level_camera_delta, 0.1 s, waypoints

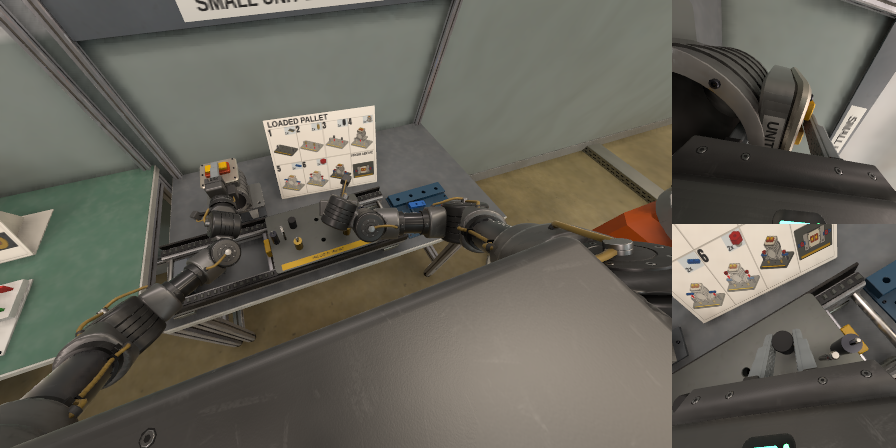R 9 605 462, 1 74 67, 100 0 -1, 25. L -376 521 525, -33 0 94, 0 -100 0, 58. Base. Camera 740, 0 84 54, 100 0 0

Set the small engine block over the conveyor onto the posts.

R500511500500500500476 L501502500500501501490 B500500500
